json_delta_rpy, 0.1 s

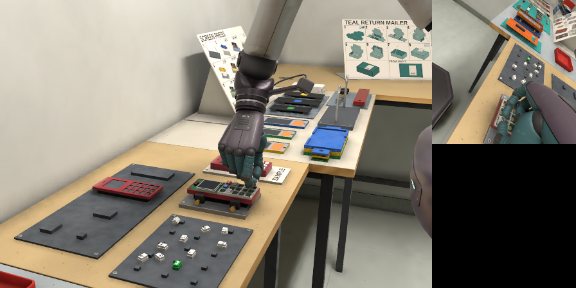R 423 -86 38, -9 -9 -99, 3 100 -9, 2, tips 18 34 107, 19 56 108, 7 45 63, -10 43 56, -22 42 51. Base. Camera 195 695 385, 35 -88 -31, -93 -37 1

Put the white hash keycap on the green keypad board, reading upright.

{"arm": {"position": {"x": -0.2, "y": 0.4, "z": -1.4}, "grip": 0.00}}
